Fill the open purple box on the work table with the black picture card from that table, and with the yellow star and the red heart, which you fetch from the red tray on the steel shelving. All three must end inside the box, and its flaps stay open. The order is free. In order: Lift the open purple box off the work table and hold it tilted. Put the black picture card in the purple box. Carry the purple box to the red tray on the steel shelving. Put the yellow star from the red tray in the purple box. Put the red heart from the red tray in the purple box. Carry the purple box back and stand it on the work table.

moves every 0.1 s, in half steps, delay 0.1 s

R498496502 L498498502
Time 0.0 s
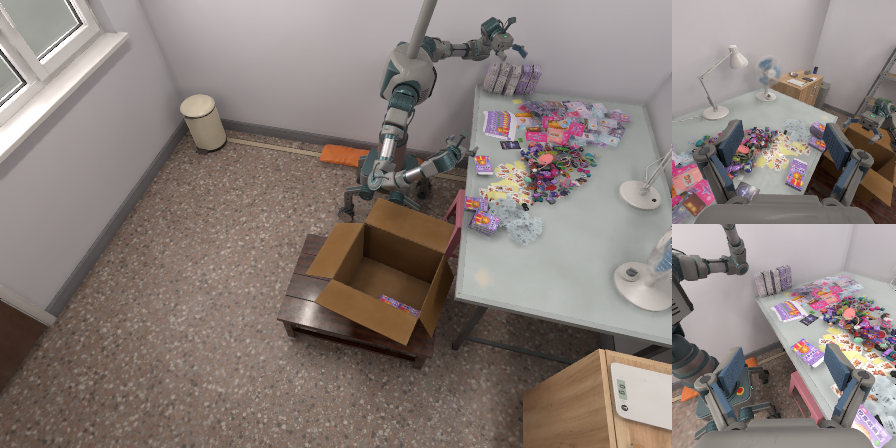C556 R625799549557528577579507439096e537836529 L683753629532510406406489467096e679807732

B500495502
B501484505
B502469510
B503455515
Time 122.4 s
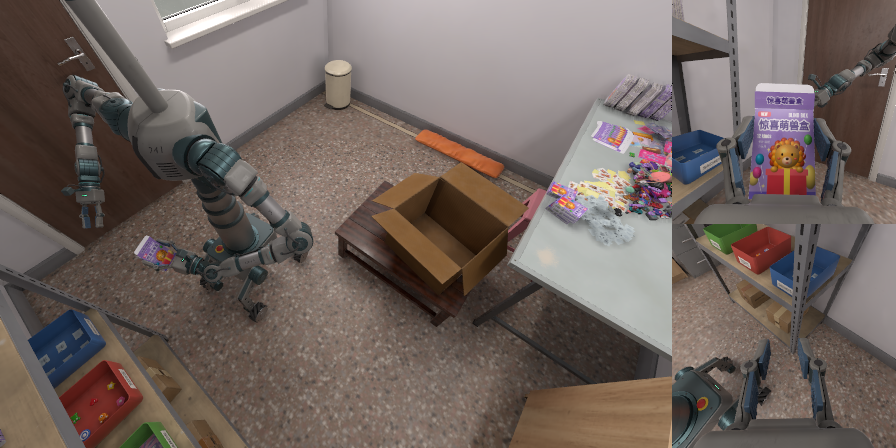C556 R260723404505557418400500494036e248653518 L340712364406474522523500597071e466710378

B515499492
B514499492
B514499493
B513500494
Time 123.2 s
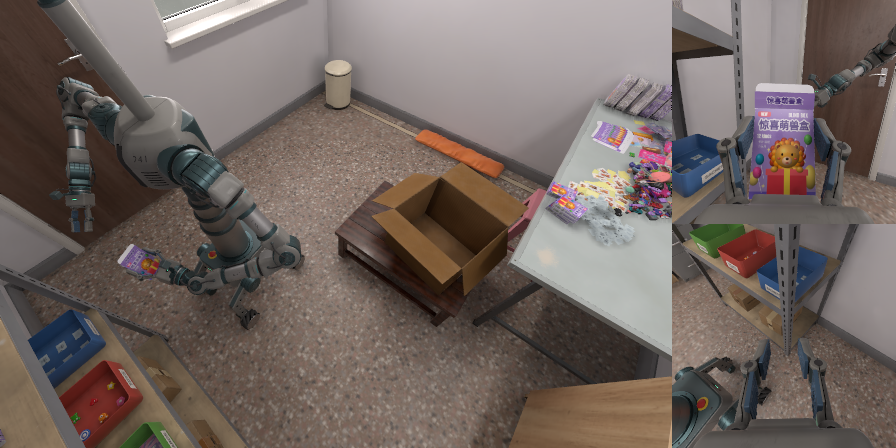C556 R253723399502557418400500498036e245653513 L331712356407474526527500596071e457710365

B509499495
B508500496
B507500496
B506500497
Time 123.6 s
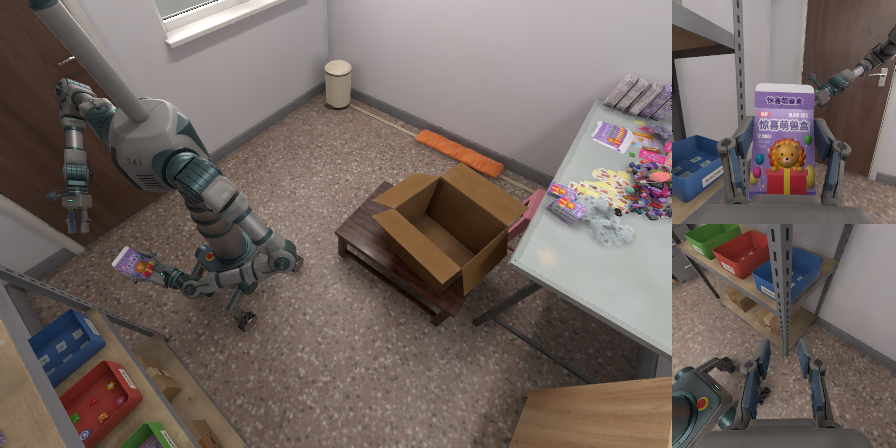C556 R250723398501557418400500499036e244653512 L328712354407474527528500596071e454710361

B505500497
B504500498
B503499499
hold
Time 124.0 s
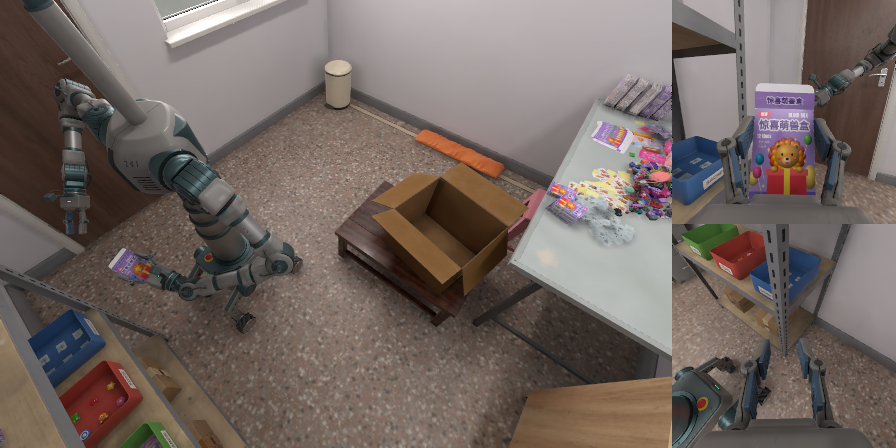C556 R249723397500557418400500500036e243653511 L326712353407474527528500596071e453710359

B501500499
B501505499
B501513498
B501524497
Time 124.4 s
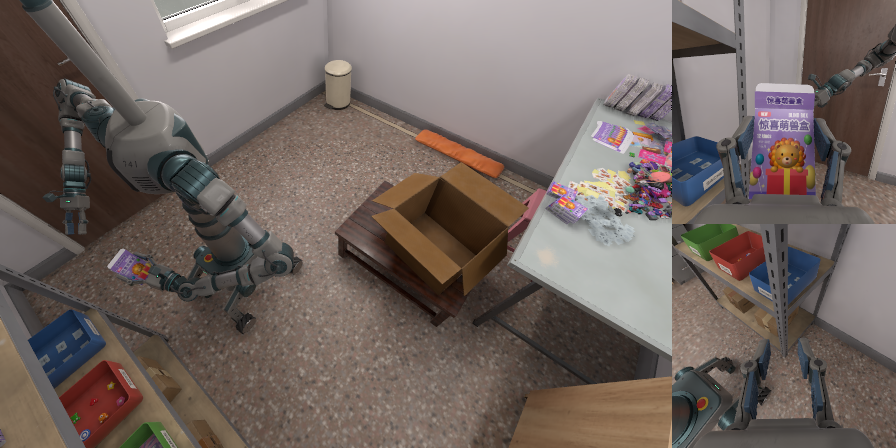C556 R249724397500557418400501500036e245653510 L327712352407474528529500596071e454710357

B502535495
B503545494
B504552493
B504558492
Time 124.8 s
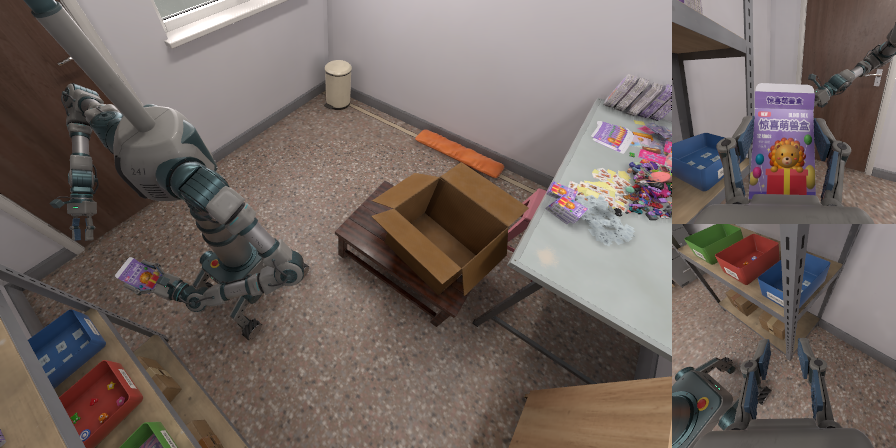C556 R264723387499557418400500501036e260653500 L340712340408474529530500595071e467710345

B504562492
B505566491
B505567491
B505567491
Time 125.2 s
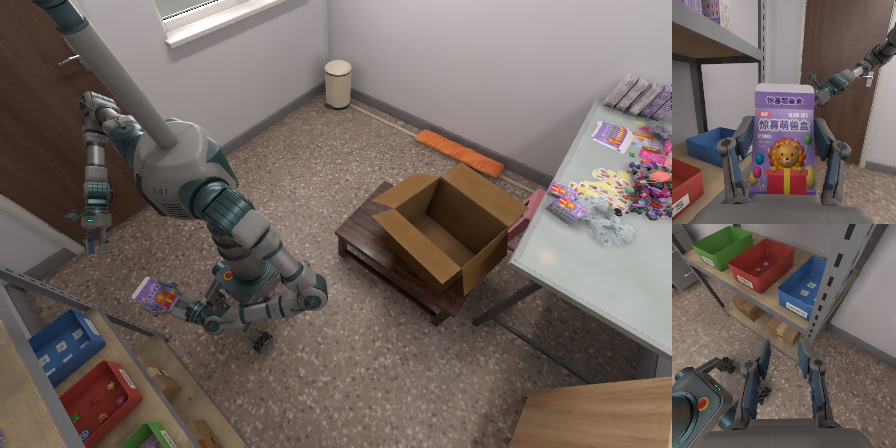C556 R285723371497557418400500504036e284653485 L360712323409474532533500594071e487710324

B505565491
B505561492
B504555493
B503547494
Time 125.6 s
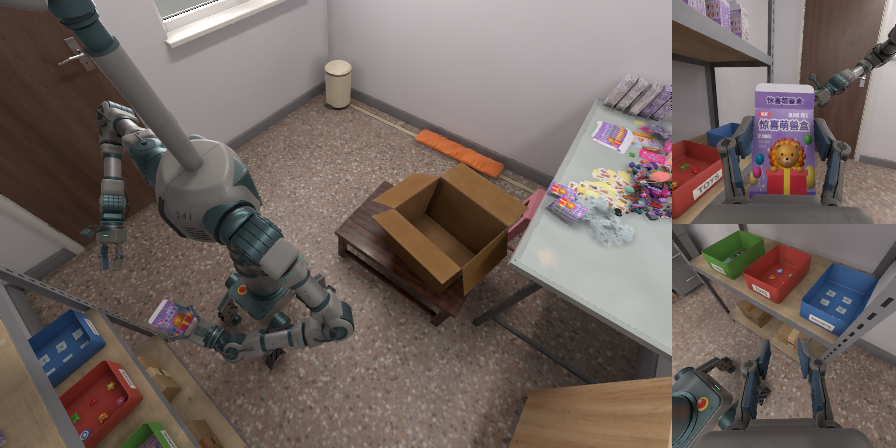C556 R304723356494558418400500507036e306653471 L378712306410474534535500594071e504710304

B503539495
B502530496
B501520497
B501509499
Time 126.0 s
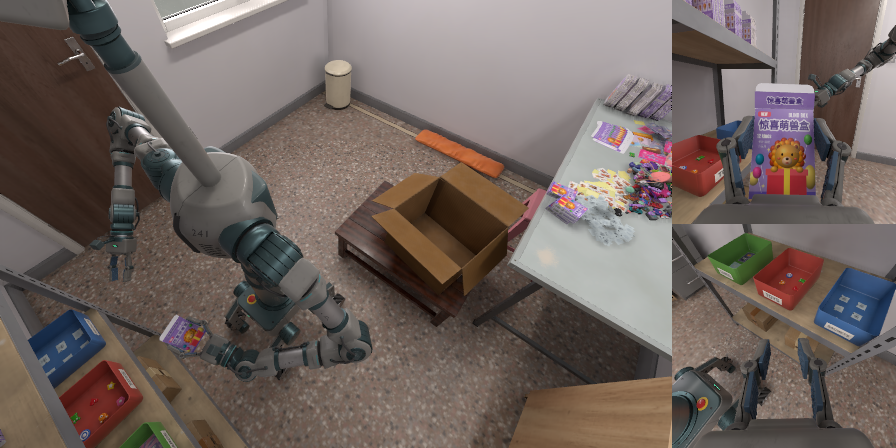C556 R314723348493558419400500508036e318653463 L387712297410473535536500593071e513711294

B503508500
B507518500
B513534500
B517546500
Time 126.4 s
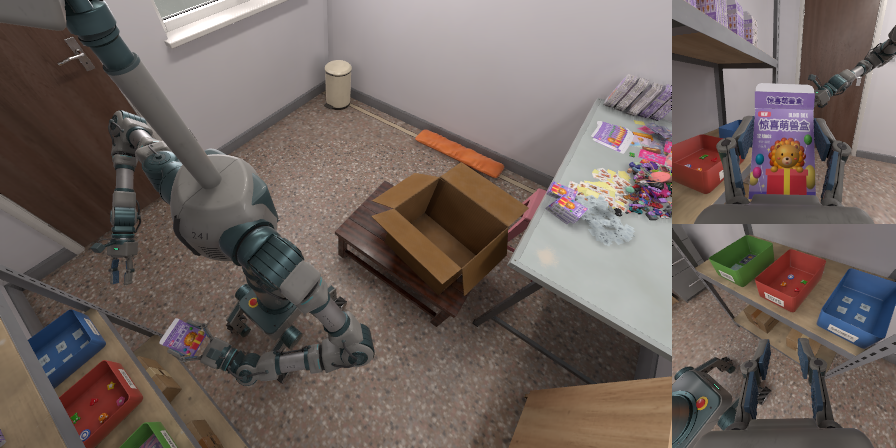C556 R315724343494557418400501508036e321653456 L389711293410475535536500593071e517711287

B519554500
B520555500
B519551500
B517542500
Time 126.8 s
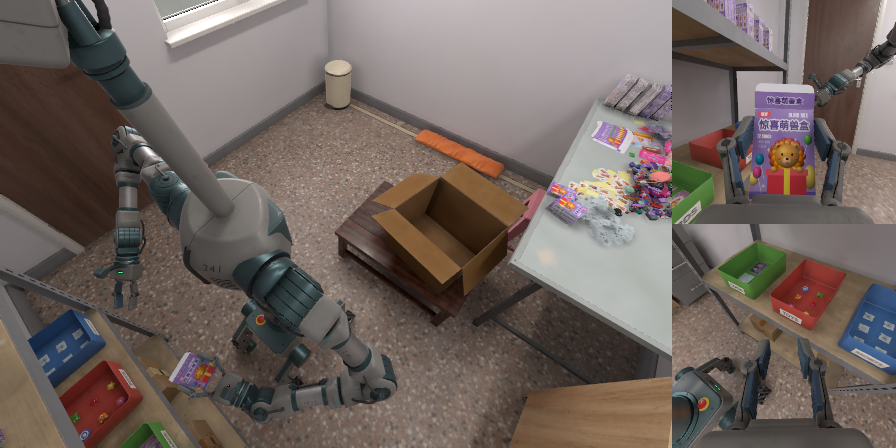C556 R331723319493558419400499508036e334653434 L405712268410473535536500593071e530710265

B512530500
B507516500
hold
hold
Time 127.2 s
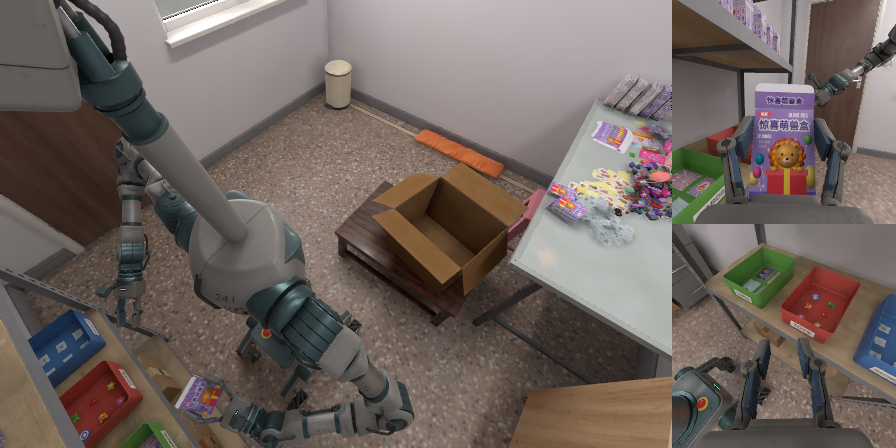C556 R335723311493558419400499508036e339653427 L409712260410473535536500593071e534711257

hold
hold
hold
hold
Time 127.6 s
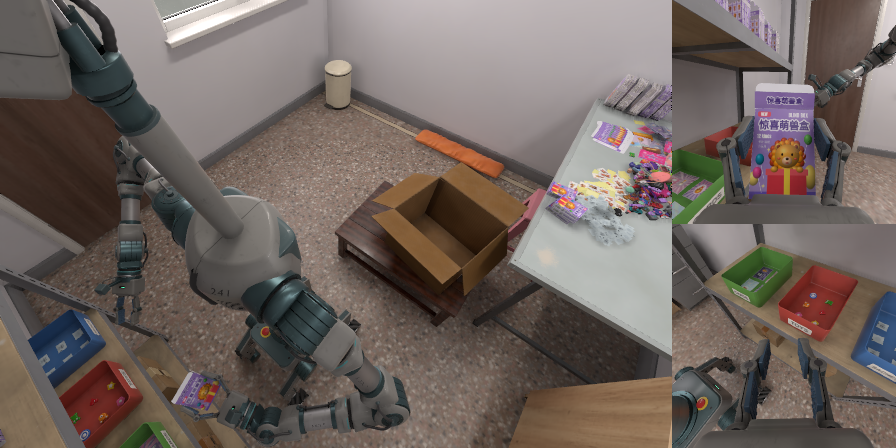C556 R334724313494557418400500508036e338653427 L407712262410474535536500593071e534710257

hold
hold
hold
hold
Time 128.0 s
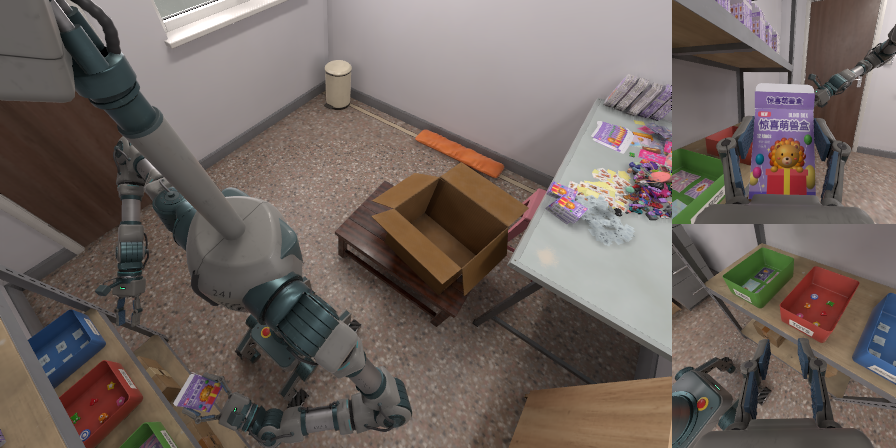C556 R334723312494557418400500508036e338653426 L408712261410474535536500593071e534710257

R492500493501496502500 B500500500
R482504484503492500500
R477508477504490499500
R476508476506490501500
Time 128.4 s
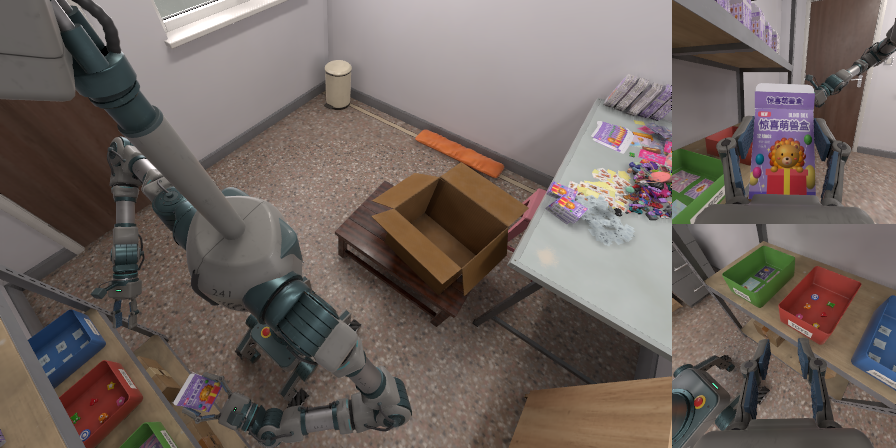C556 R331725309497559419400500503036e333651421 L408712261410474535536500593071e534710257

R476508476504490502500
R473508475504490502500
R473506475506490501500
R473506475504490499500
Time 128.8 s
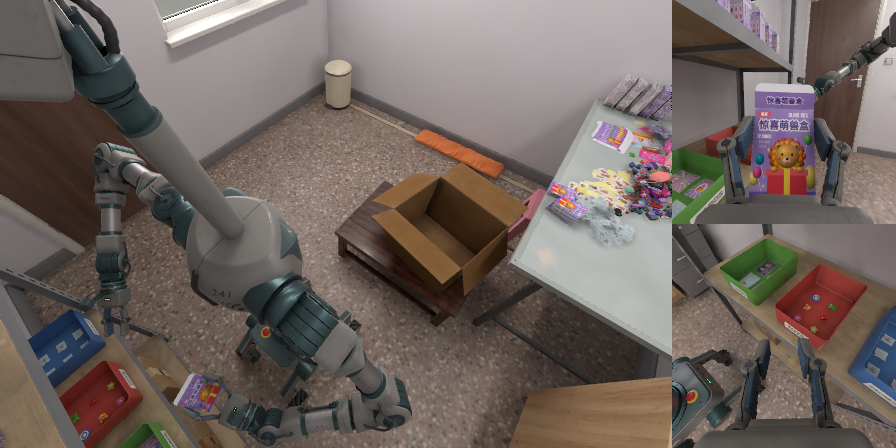C556 R325727304503562421400499496036e327651414 L408712261410474535536500593071e534710257

R473506475503490500500
R472508474504490502500
R472508474504488502500e484516467
R470508475506488501500
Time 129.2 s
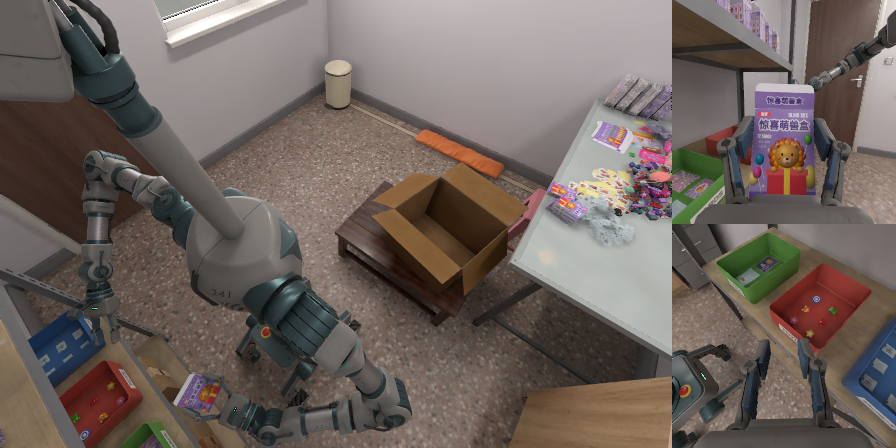C556 R318729298509564423401499488036e323653407 L408712261410474535536500593071e534710257

R461514467508486501500 L503498500
R448514454507482502500
R455514459506482501500
R470508472504488502500
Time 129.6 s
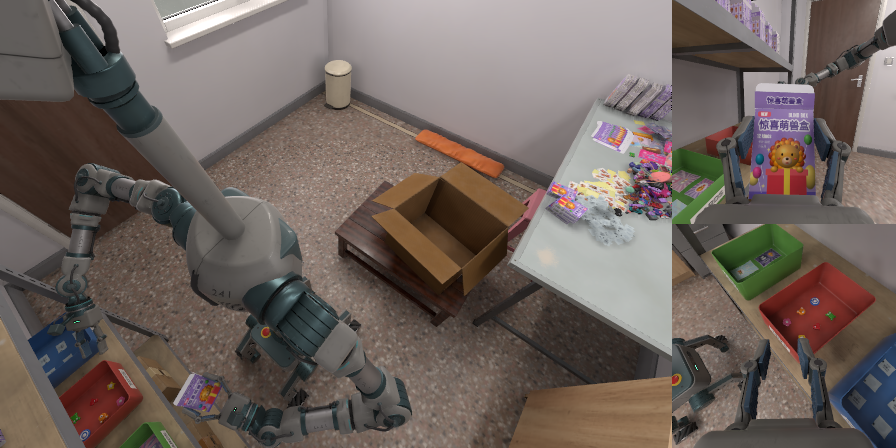C556 R308733290519567428403501475036e318658396 L408712261410474535536500593071e534710257

R487500487
hold
hold
R501498502500500500500
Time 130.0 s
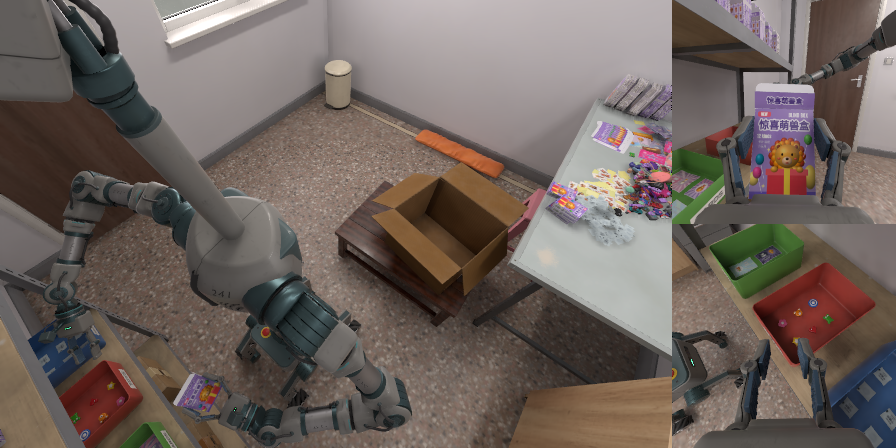C556 R306733288520568429404500473036e317659394 L408712261410474535536500593071e534710257

hold
hold
hold
R503494500 L503500500
Re499504498 L503504500e497514510
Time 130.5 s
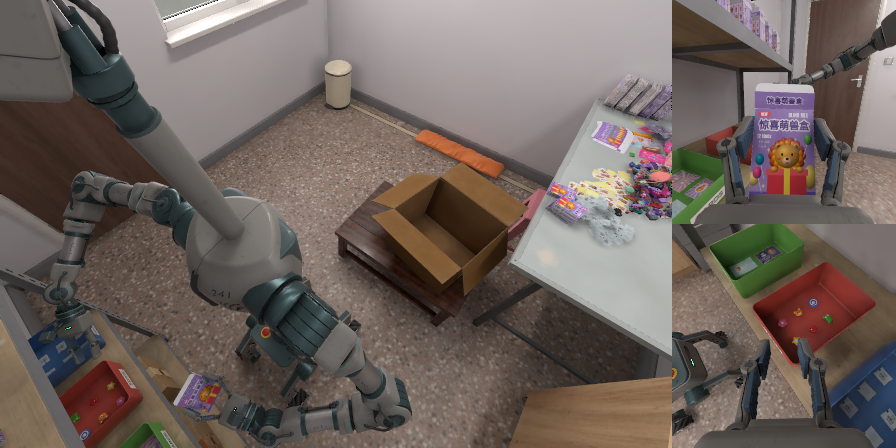C556 R306734288520568429404500473036e317659394 L408712261410474535536500593071e534710257

Re498508501 L503510500e497524515
R500496500e498512504 L503516500e496528514
Re498514504 L501520502e496530511
R503494500e499518506 L503524500e496534511
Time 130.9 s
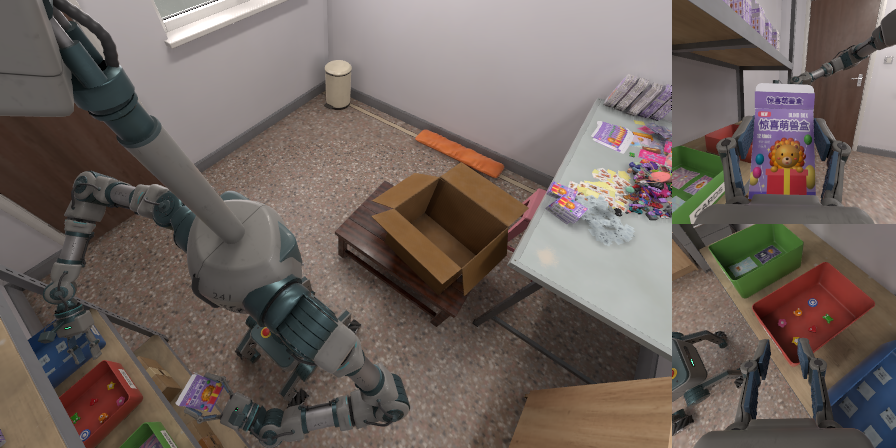C556 R306733288520568429404500473036e317661395 L408716261410474535536500593071e534716261

R503494500e499520508 L503528500e496538511
Re499524508 L503530500500500500500e496540511
Re499526508 L502534499e496544511
Re499528508 L503538500e496546511
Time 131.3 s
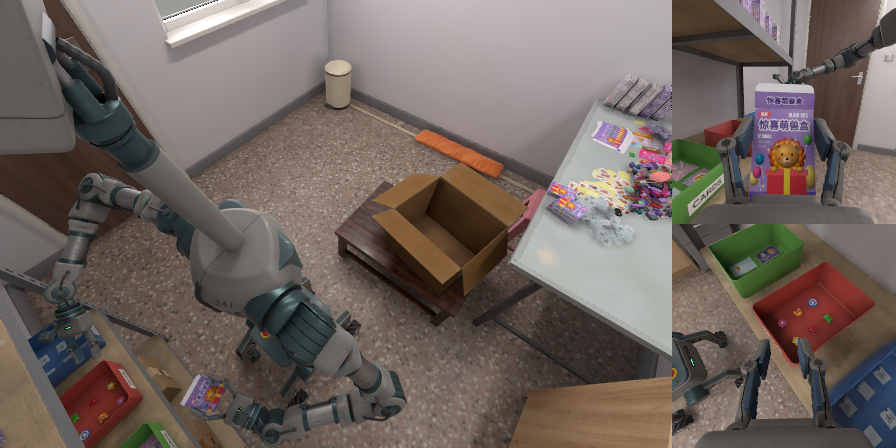C556 R306733289520568429404500473036e317666397 L408723261410474535536500593071e534724263

Re499530508 L503540500e496546511
Re499530508 L501540502e495546509
Re501532507 L501540502e495546509
Re501532507 L502540499e494546512
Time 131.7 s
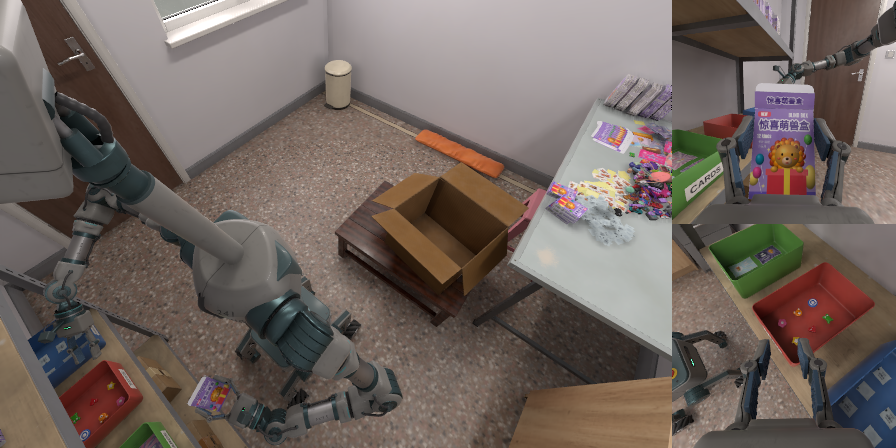C556 R306733289520568429404500473036e318672400 L408733262410474535536500593071e533734266

Re499532506 L502542499e494546512
Re499532506 L503540500e495544509
Re498534504 L503538500e496544508
Re500534503 L503534500e496544508
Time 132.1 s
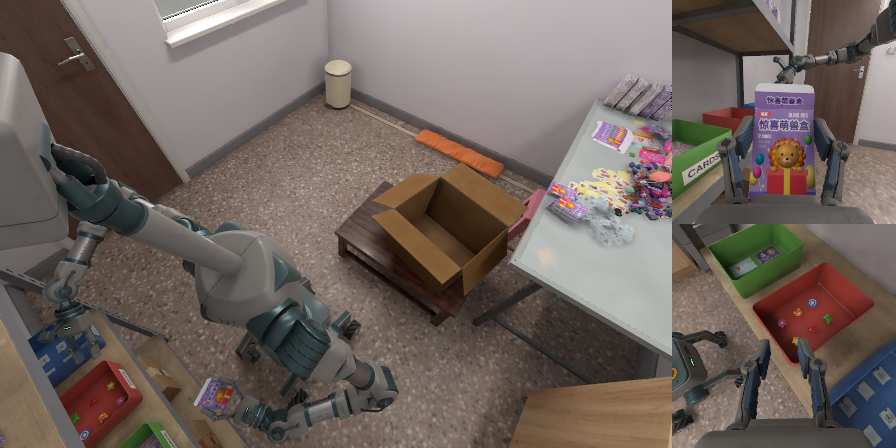C556 R306733289520568430404500473036e318679402 L408742261410474535536500593071e532744268

R502496499e500536503 L502530499e497544505
Re498534501 L500528500e497540505
R501498502e498528501 L501526502e495534507
R503498500e499522498 L503520500e495528509
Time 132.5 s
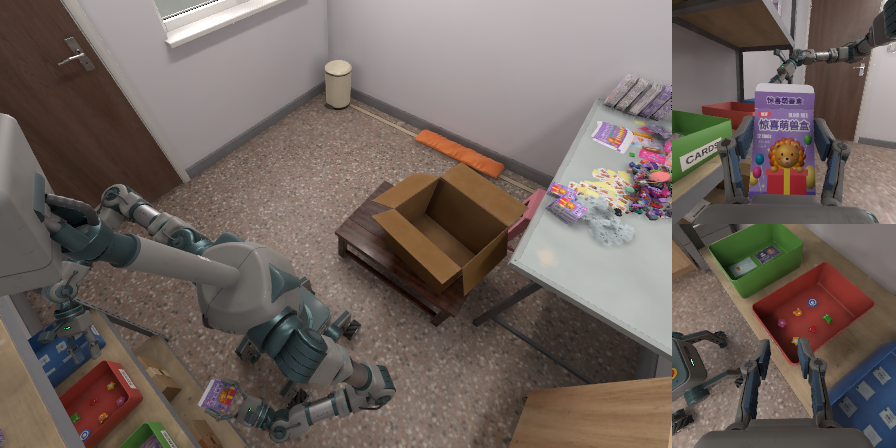C556 R306733289520568430404500473036e318686403 L408749261410474535536500593071e532752270

R503498500e498516497 L503514500e495522509
Re498512497 L503510500e493518508
L503506500e493514508
R503500500501500502500 Le495508507
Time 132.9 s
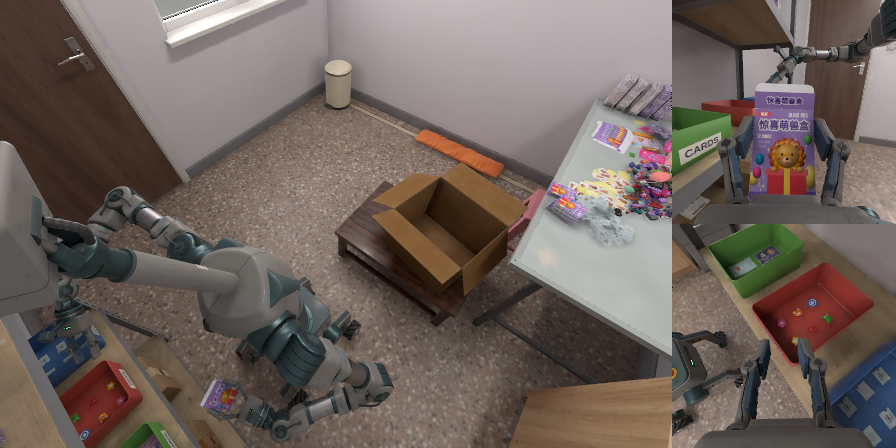C556 R306733289520568429404500473036e318688403 L408752261410474535536500593071e531755272

hold
R503498500500500500500
hold
hold
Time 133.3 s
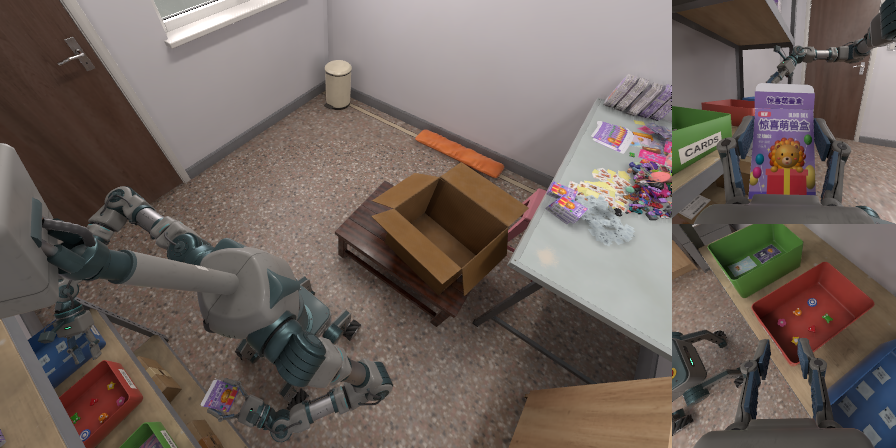C556 R306734289520568430404500473036e318688403 L408752261410474535536500593071e531756272

R502500496505498503500
R500504490512496506500
R498512481520492509500
R497518477530490515500
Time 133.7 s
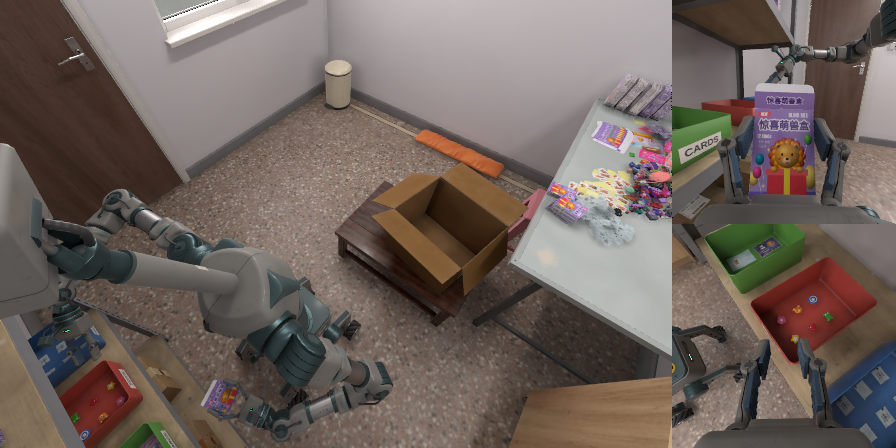C556 R306735286520574436405499470036e315689398 L408752261410474535536500593071e531756273

R496524470538488519500
R496526465543486522500
R496528462546484522500
R497528464546484522500
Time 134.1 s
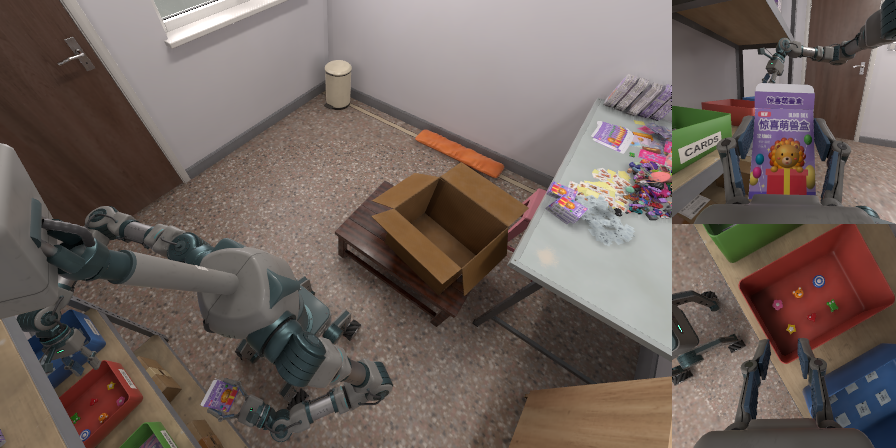C556 R304742279514592464409497459036e307692378 L408752261410474535536499593071e531756273

R496528465543486522500
R496532470542486521500e488498387
R499544476534488517500
R498554481523492513500
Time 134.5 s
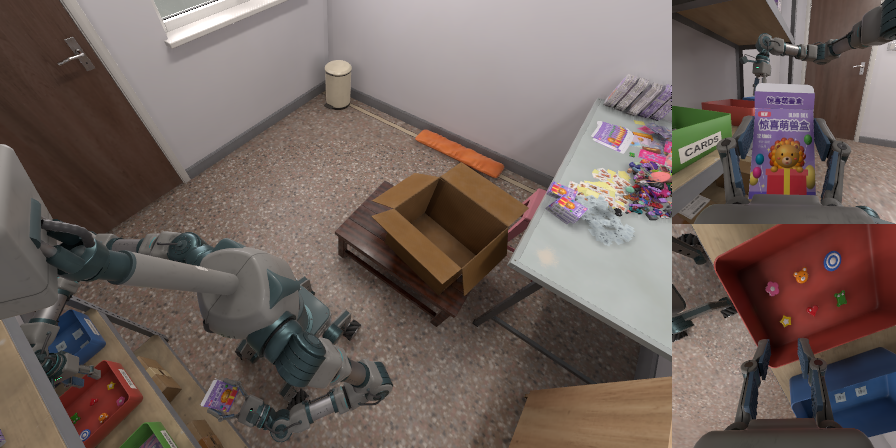C556 R303750273503600493414499449036e303692356 L408752261410474535536499593071e531756273

R501564492513496507500
R502564496507498505500
R503558500
R501544502
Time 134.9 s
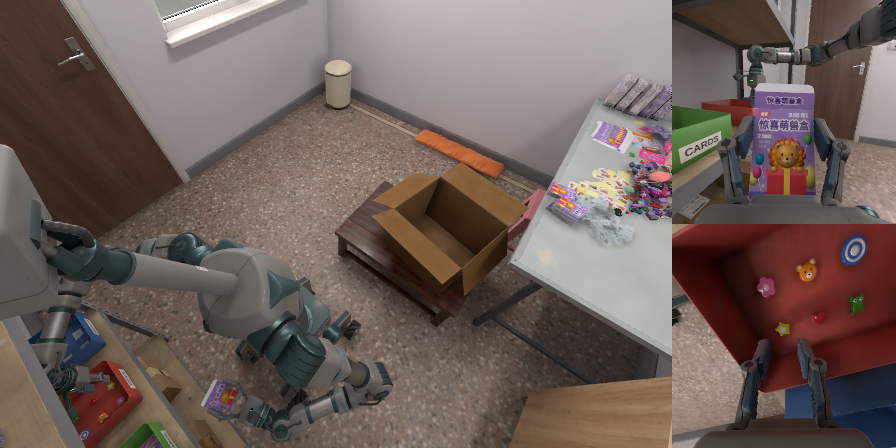C556 R303764271500600501415500447036e304698350 L408752261410474535536499593071e531756273

R501530502
R501516502
R503506500
hold
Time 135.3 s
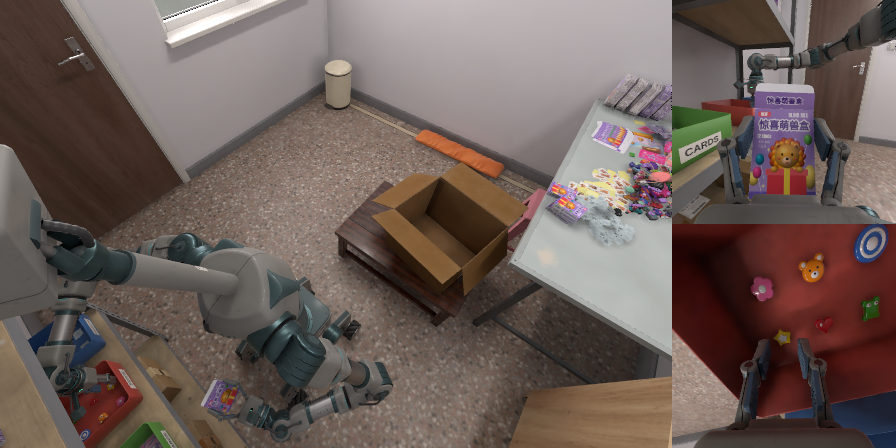C556 R303769271500600500415500447036e304700350 L408752261410474535536499593071e531755273

hold
hold
R503500500
R502504499
R503510498499498498500
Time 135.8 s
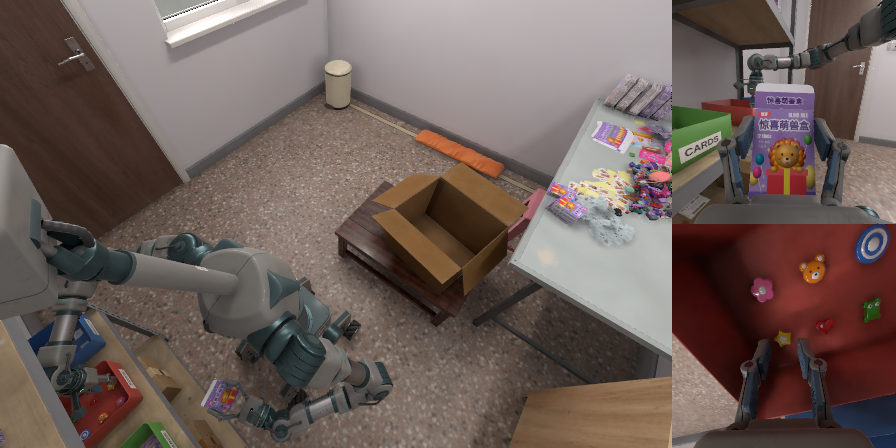C556 R303770271500600500415500447036e304700350 L408752261410474535536499593071e531756273

R505512496
R505510496
R503508498
R503502500
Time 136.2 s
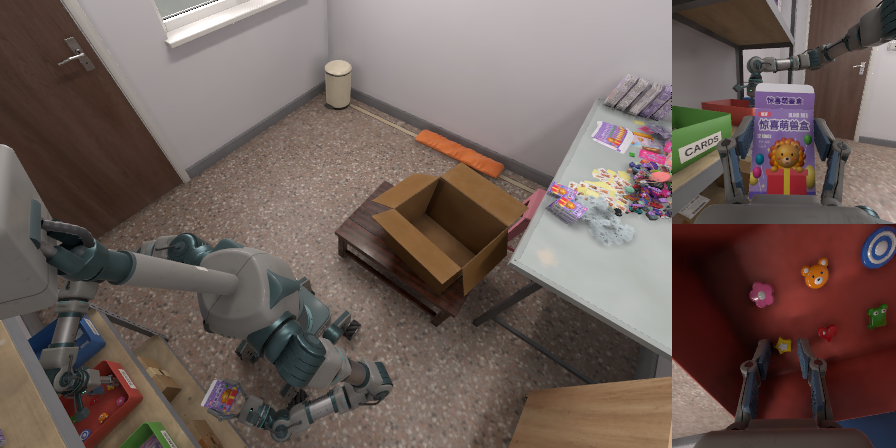C556 R303772270501600500416500446036e304701349 L408752261410474535536499593071e531756273

hold
hold
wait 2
R501500502
R503504500
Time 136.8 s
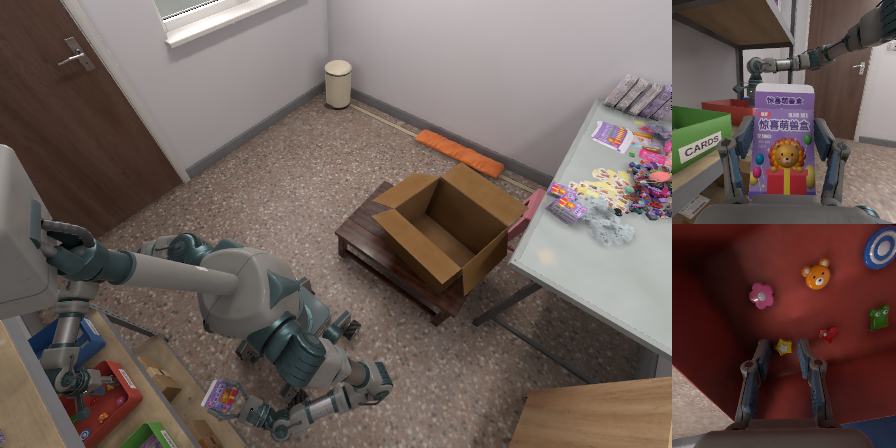C556 R304773270500600500416500446036e304702349 L408752261410474535536499593071e531756273

R503508500
R502506499
R500506500
R501496502
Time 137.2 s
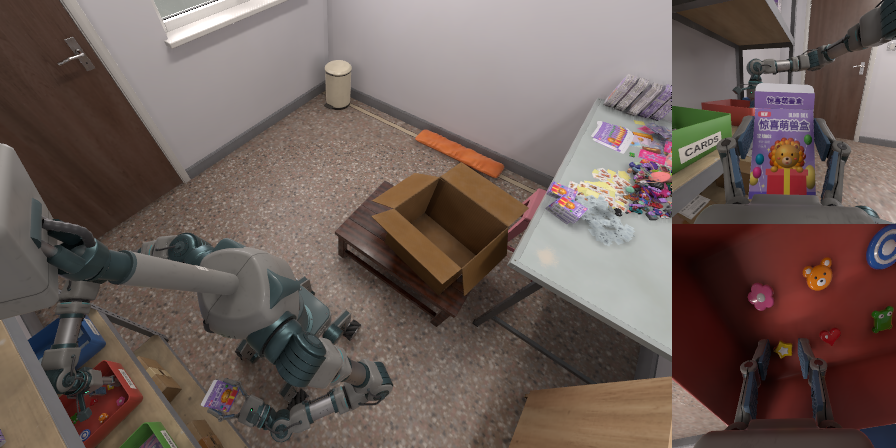C556 R304774270501600500416500446036e305702348 L408752261410474535536500593071e531755273

hold
hold
hold
hold
hold
